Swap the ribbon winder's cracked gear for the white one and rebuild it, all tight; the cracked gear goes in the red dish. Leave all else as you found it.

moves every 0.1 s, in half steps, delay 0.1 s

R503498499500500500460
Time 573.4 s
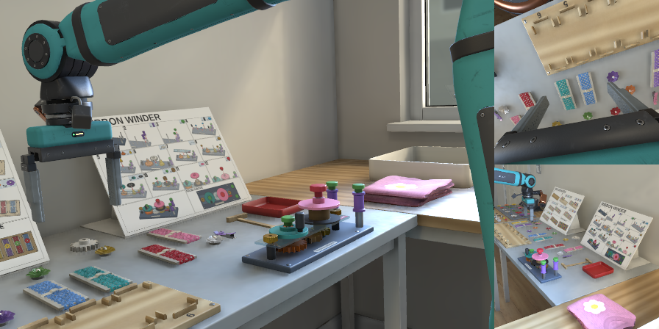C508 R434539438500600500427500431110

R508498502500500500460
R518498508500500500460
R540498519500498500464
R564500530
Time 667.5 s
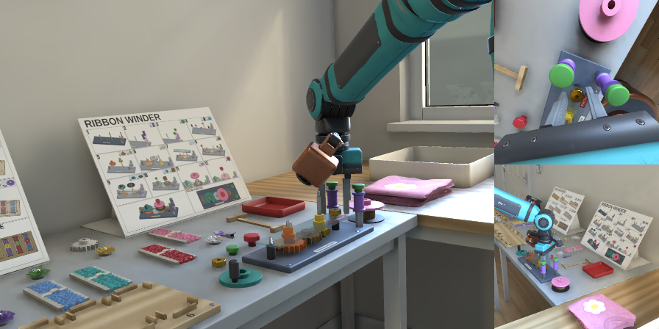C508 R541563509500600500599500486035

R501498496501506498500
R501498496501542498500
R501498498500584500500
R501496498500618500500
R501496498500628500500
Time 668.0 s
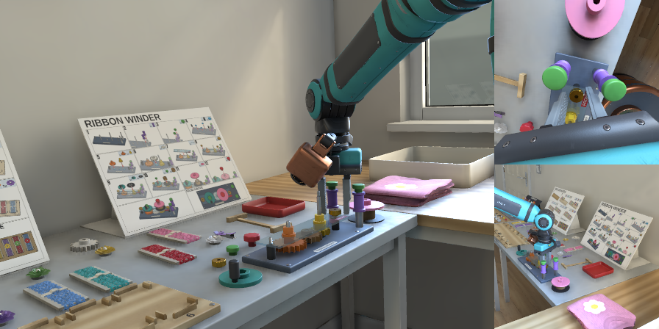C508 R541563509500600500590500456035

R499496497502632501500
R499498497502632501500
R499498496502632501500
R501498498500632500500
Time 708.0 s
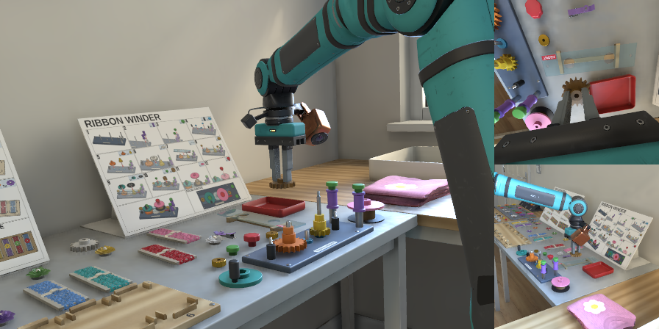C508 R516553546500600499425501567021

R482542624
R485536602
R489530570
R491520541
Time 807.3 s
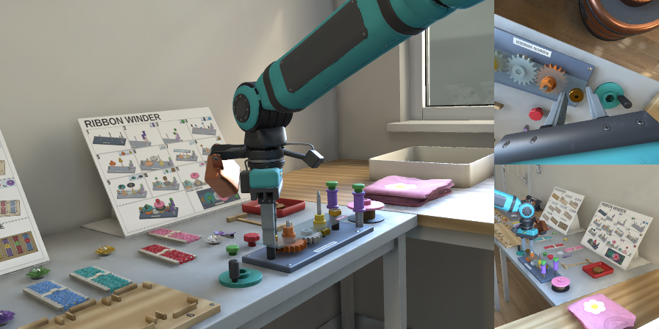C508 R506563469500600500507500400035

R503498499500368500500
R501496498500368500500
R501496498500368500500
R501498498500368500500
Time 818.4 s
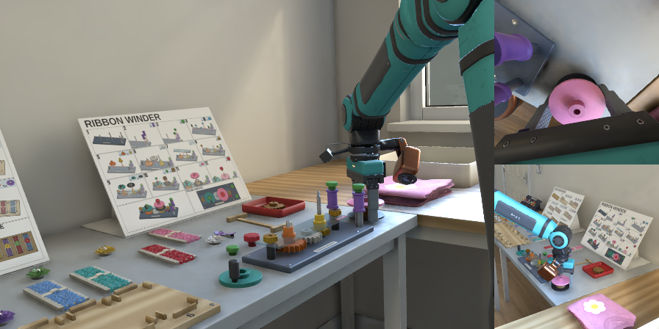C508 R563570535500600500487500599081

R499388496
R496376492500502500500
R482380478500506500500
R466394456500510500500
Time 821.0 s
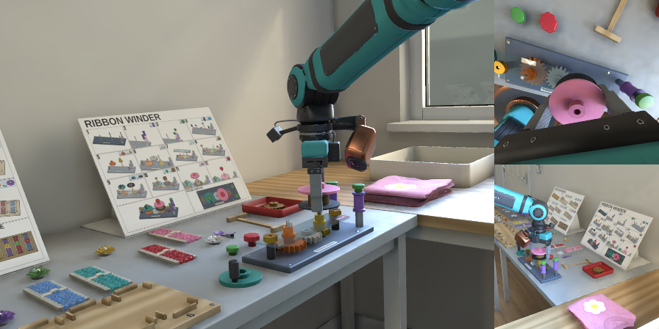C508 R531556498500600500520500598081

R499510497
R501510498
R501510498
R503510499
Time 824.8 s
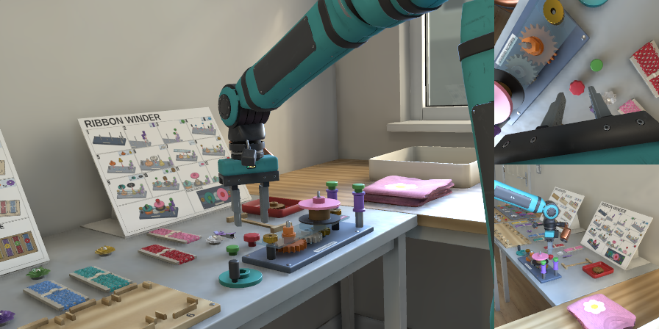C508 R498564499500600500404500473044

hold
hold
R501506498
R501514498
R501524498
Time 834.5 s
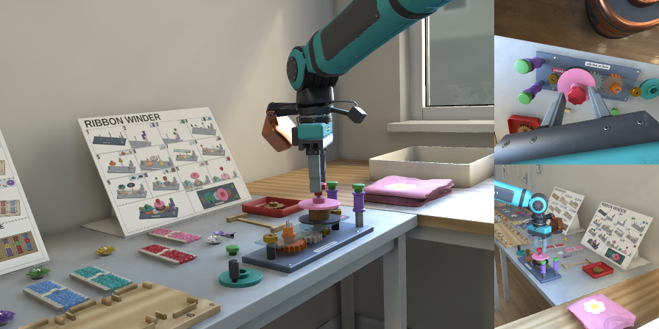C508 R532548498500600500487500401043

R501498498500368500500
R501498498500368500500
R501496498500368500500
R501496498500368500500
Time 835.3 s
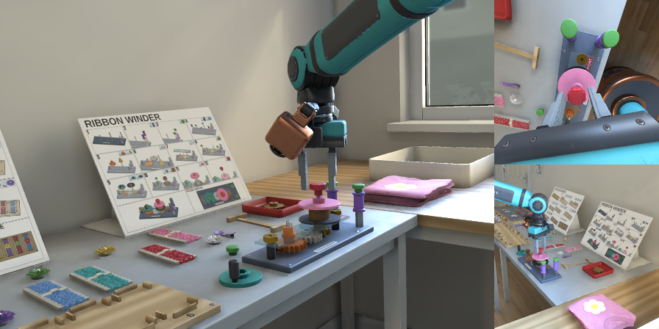C508 R532548498500600500599500483043

R501496498500476500460
R501498498500492500460
R501498498500498500460
hold
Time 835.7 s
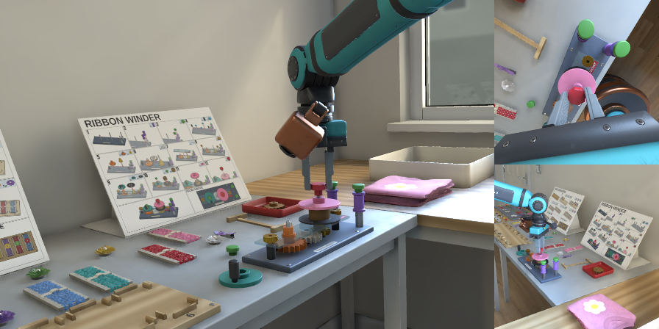C508 R532548498500600500600500494030

hold
hold
R501498498500546500500
R501498498500592500500
R501498498500624500500
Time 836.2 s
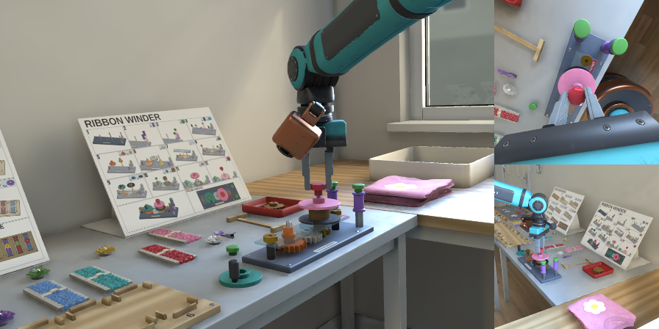C508 R532548498500600500596500471030

R501498498500630500500
R501498498500630500500
R499498497500632500500
R499498497500632500500
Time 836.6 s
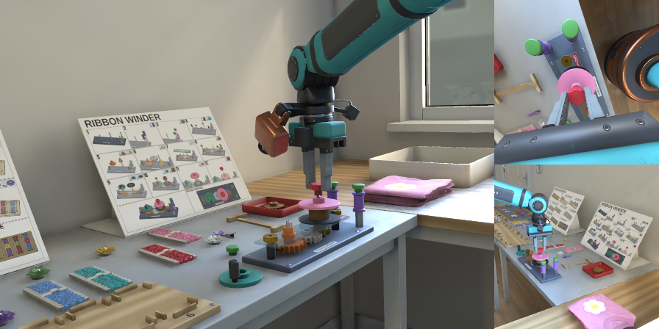C508 R532548498500600500554500416030

R499498497500632500500
R499498497500632500500
R499498497500632500500
R499498497500632500500
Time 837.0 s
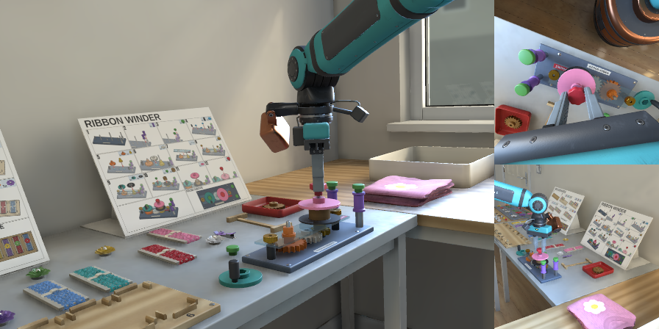C508 R532548498500600500466500406030

R499498497500630500500
R500498500500630500500
R500498500500632500500
R500498500500632500500
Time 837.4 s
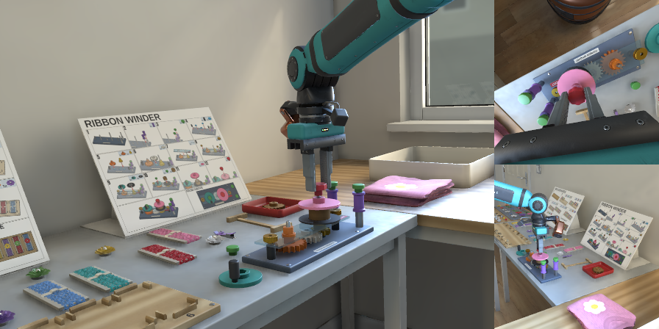C508 R532548498500600500408500460030

R500498500500632500500
R500498500500632500500
R500498500502632501500
R500498500502632501500
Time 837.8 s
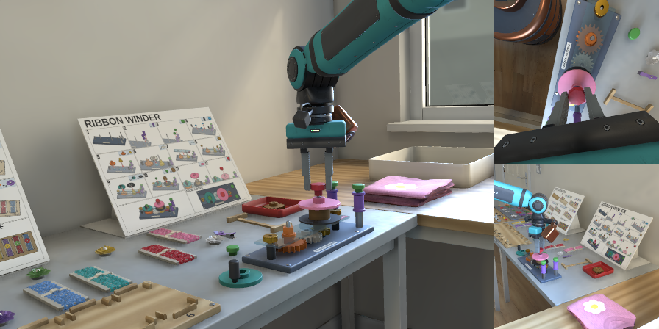C508 R532548498500600500408500540030

R500498500500630500500
R500498500500630500500
R500498500500632500500
R502498501500632500500
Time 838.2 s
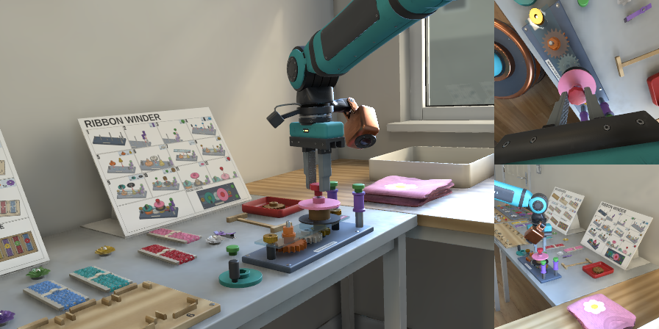C508 R531548498500600500456500590030

R503498499500632500500
R503498499500632500500
R503498499500632500500
R503498499500614500500
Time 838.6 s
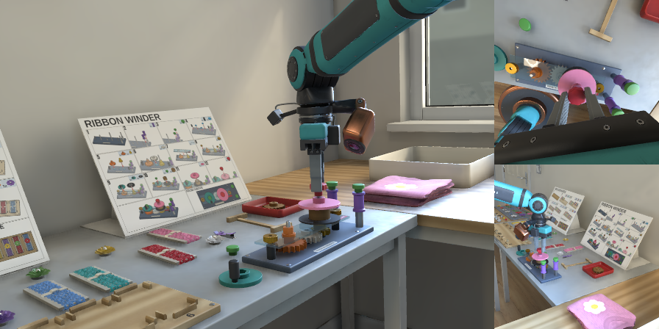C508 R531548498500600500545500589030

R501498498500586500500
R501498498500552500500
R501498498500524500513
hold
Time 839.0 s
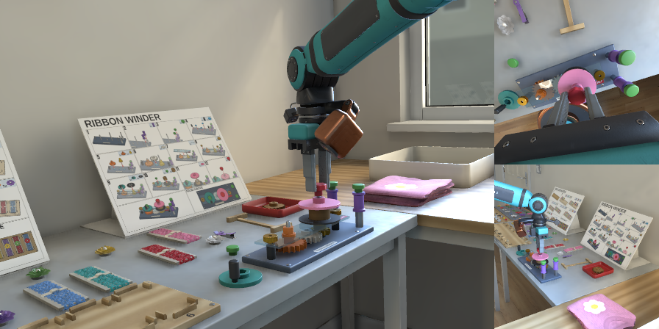C508 R532548498500600500577500564043

hold
R501498498500472500500
R501498498500428500500
R501496498500390500500
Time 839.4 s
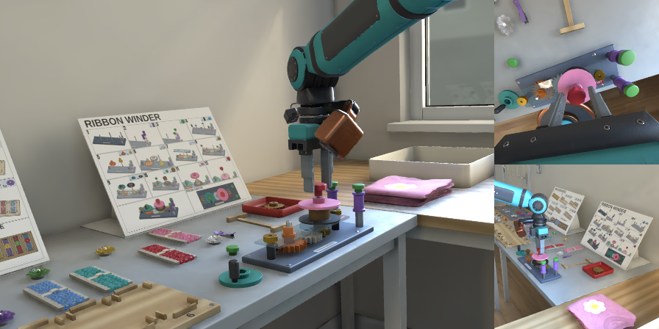C508 R532548498500600500565500576043

R501496498500372500500
R501496496500368500500
R501498496500368500500
R499498497502368501500
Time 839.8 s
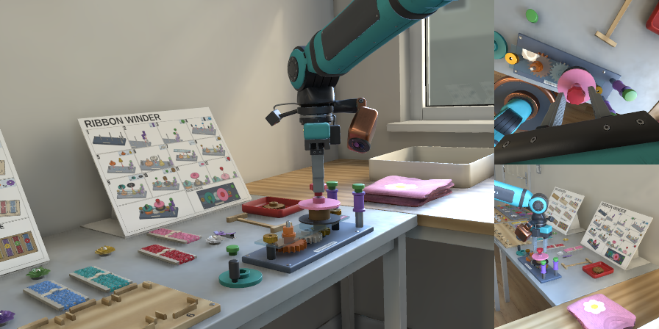C508 R532548498500600499501501600043

R499498497502370501500
R499498497502370501500
R501498498501370498500
R501498498500368500500
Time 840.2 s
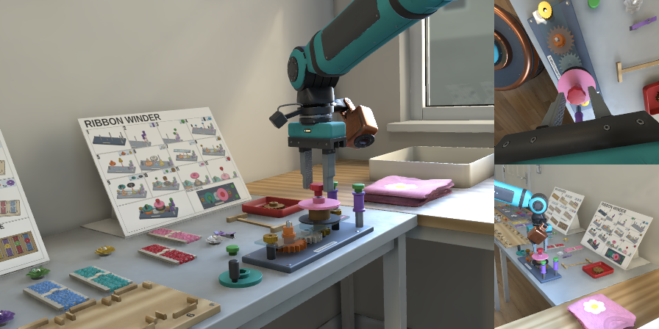C508 R532548498500600500429500570043

R501498498502368501500
R501496498502368501500
R501496496502368501500
R501498498500368500500
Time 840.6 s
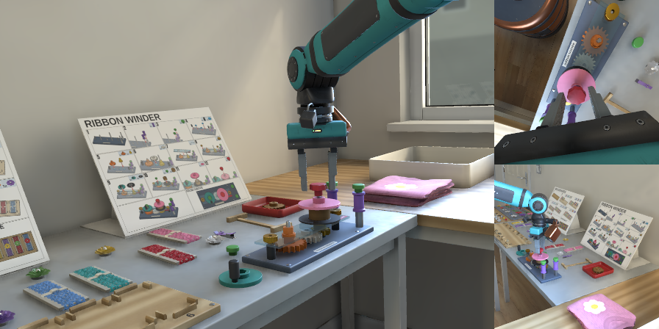C508 R532548498500600500401500486043

R501498498500370500500
R501498498500370500500
R501496498500368500500
R501498498500368500500
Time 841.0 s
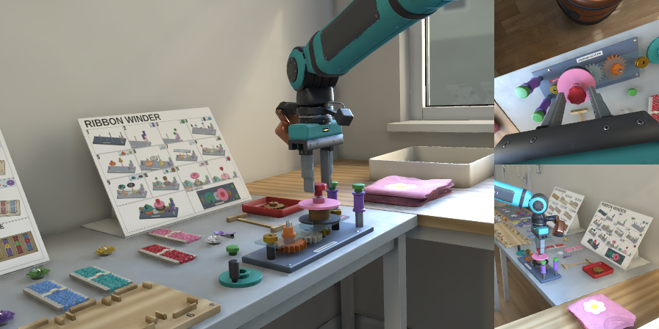C508 R532548498500600500442500418043

R501498498500368500500
R501498498499370502500
R501496498499370502500
R501496498500368500500
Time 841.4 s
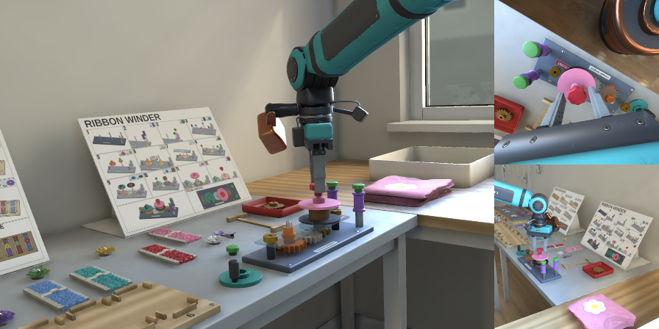C508 R532548498500600500520500402043

R499498497500368500500
R499498496500368500500
R501498498500370500500
R501498498500378500500
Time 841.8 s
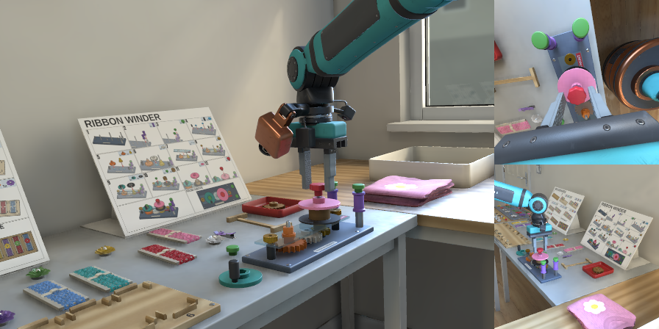C508 R532548498500600500585500447043

R501498498500402500500
R501498498500434500500
R501498498500466500500
R501496498500486500460
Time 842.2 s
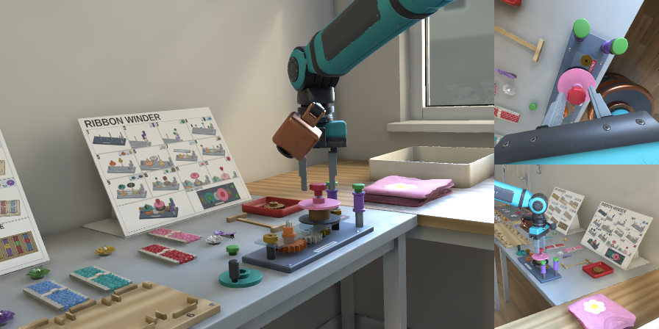C508 R532548498500600500600500493043

R499498497500496500460
R499498497500500500460
R501498498500502500490
R501498498500502500490
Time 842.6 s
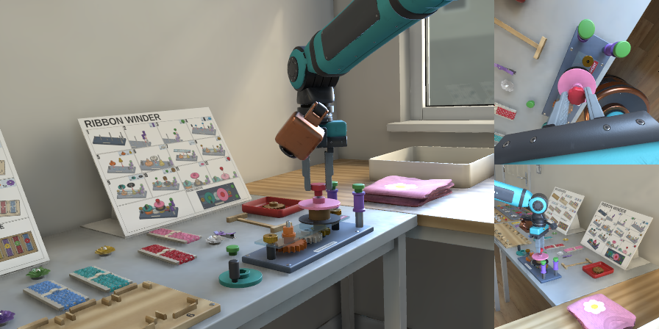C508 R532548498500600500600500494030

R501498498500500500490
hold
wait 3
R501498498500546500500
R501498498500590500500
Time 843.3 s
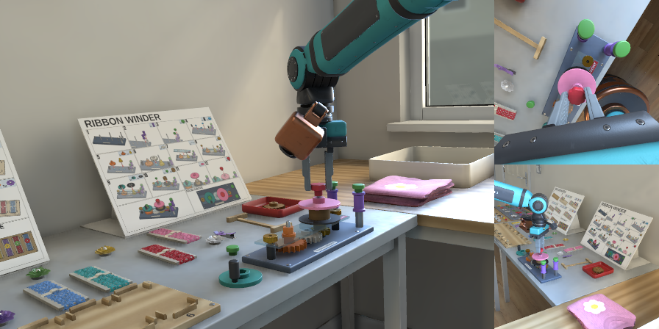C508 R532548498500600500599500488030

R501498498500624500500
R501498498500630500500
R501498498500632500500
R499498497502632501500
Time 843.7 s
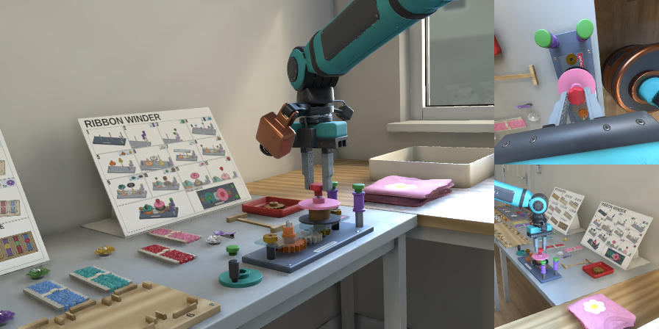C508 R532548498500600499562500422030

R499498497502632501500
R499498497500632500500
R499498497500630500500
R501498498502630501500
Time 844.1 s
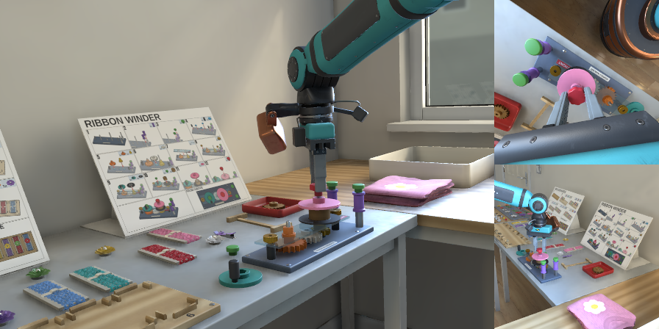C508 R532548498500600500486500401030

R501498498500632500500
R500498500500632500500
R500498500500632500500
R500498500500632500500
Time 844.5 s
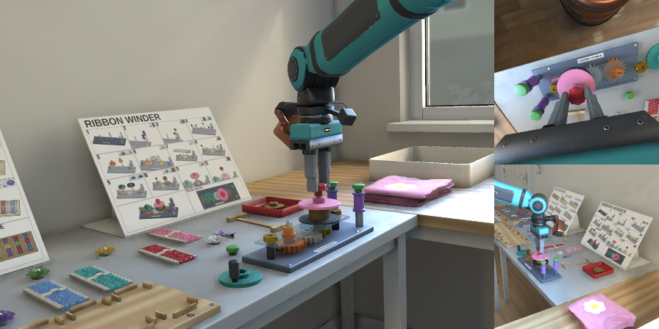C508 R532548498500600500424500434030

R500498500500632500500
R500498500500632500500
R500498500501630498500
R500498500501630498500
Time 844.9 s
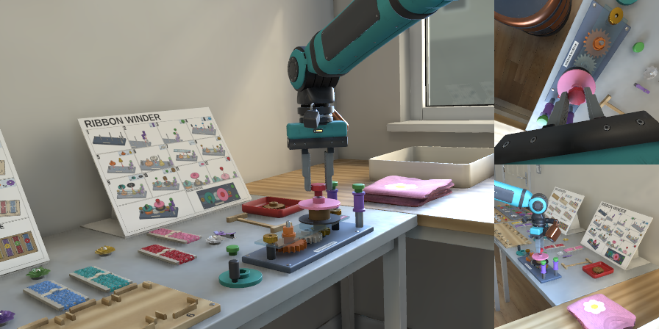C508 R532548498500600500402500520030

R500498500501632498500
R500498500500632500500
R502498501500632500500
R503498499500632500500
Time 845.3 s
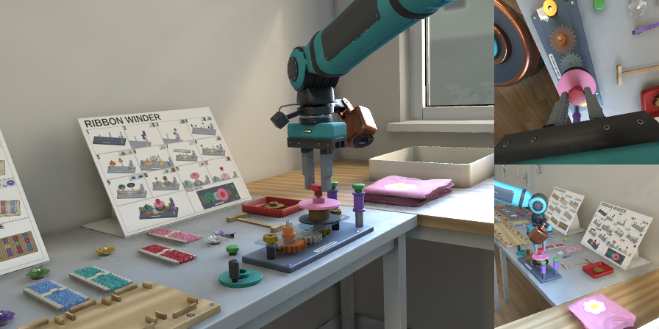C508 R531548498499600500447500585030

R503498499501632498500
R503498499500630500500
R503498499500630500500
R503498499500632500500
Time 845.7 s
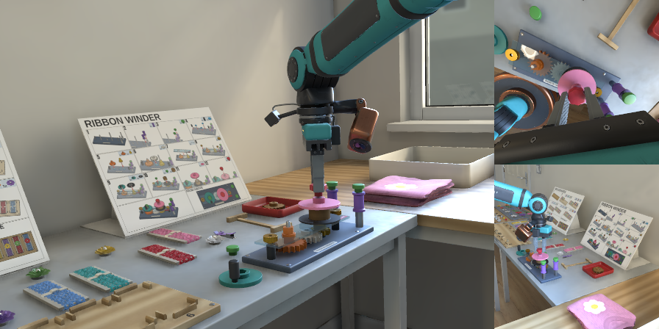C508 R531548498499600500525500597030

R501498498498614499500
R501498498498586499500
R501498498500552500500
R501498498500526500513
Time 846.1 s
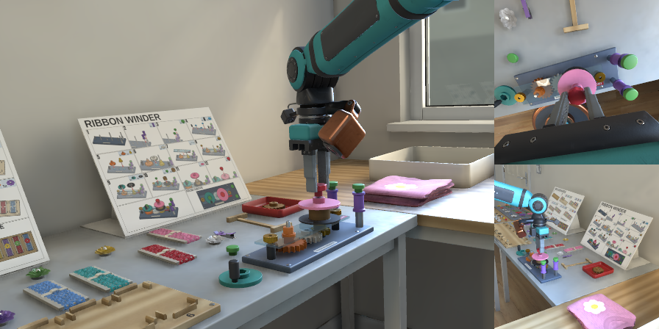C508 R532548498500600500572500569030

hold
hold
R501498498500470500500
R501498496500426500500
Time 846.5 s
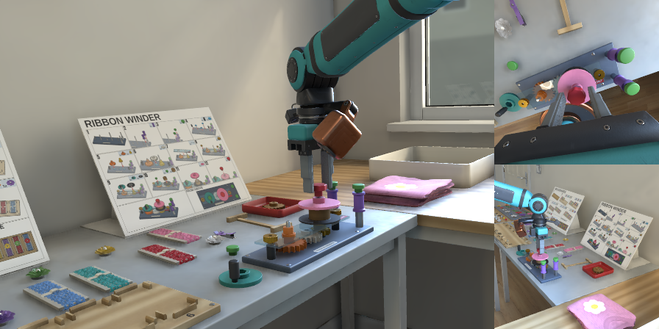C508 R532548498500600500575500567043

R501498496500390500500
R501496498500374500500
R501496498500370500500
R501498498500368500500
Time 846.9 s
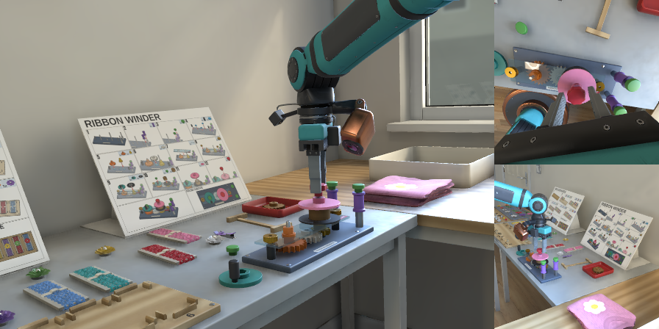C508 R532548498500600500522500597043

R501498498500368500500
R499498497502368501500
R499496497502368501500
R499496496502368501500
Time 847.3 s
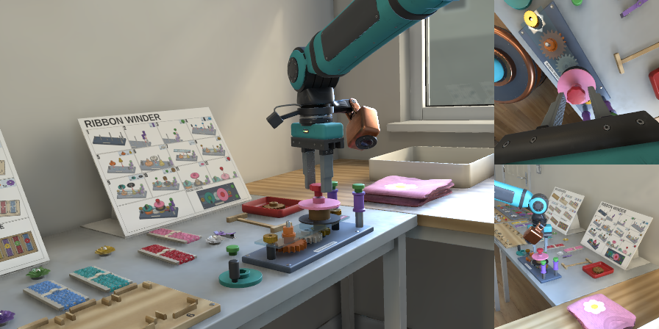C508 R532548498500600500436500577043

R501498498500368500500
R501498498500368500500
R501498498502370501500
R501496498502370501500
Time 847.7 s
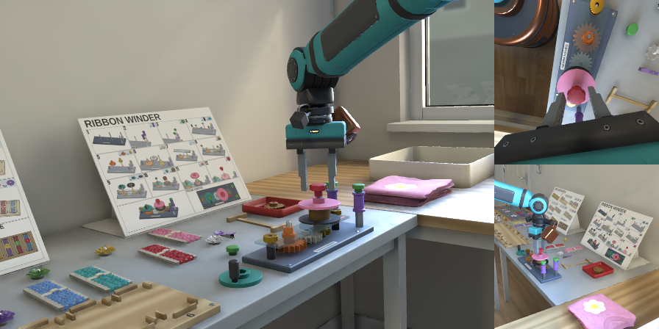C508 R532548498500600499400500506043

R501496496502370501500
R501498498500368500500
R501498498500368500500
R501498498500368500500
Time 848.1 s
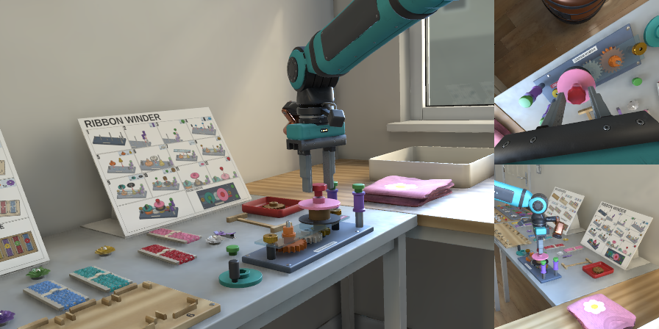C508 R532548498500600500420500439043

R501498498500368500500
R501498498500368500500
R501498498500370500500
R501498498500370500500
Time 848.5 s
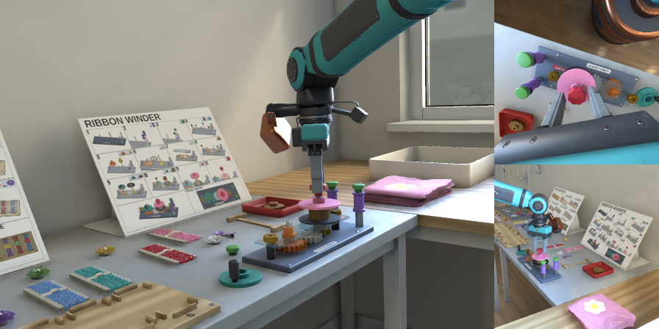C508 R532548498500600500490500401043

R501498498499370502500
R501496498499368502500
R501496498500368500500
R499496497500368500500
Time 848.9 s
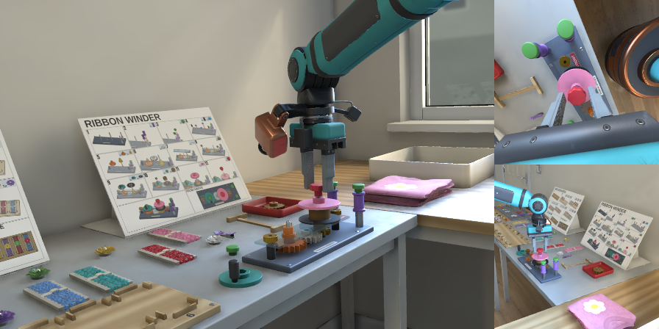C508 R532548498500600500573500431043

R499498497500376500500
R501498498500402500500
R501498498500434500500
R501498498500466500500
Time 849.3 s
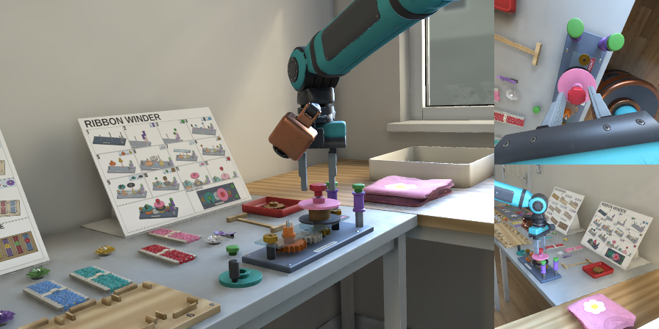C508 R532548498500600500599500484043

R499498497500488500460
R501498498500498500460
R501498498501500498460
hold
